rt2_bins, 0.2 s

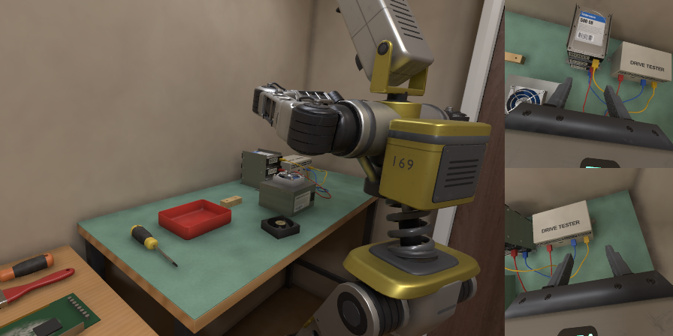R 616 -325 1015, 57 26 -78, 42 -91 0, 60. L 494 -60 1026, 55 25 -79, 41 -91 0, 60. Base. Camera -421 577 1184, 88 -42 -23, -42 -91 5

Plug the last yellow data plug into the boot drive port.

1 128 128 128 128 128 128 116 128 128 128 128 128 128 116 128 128 128
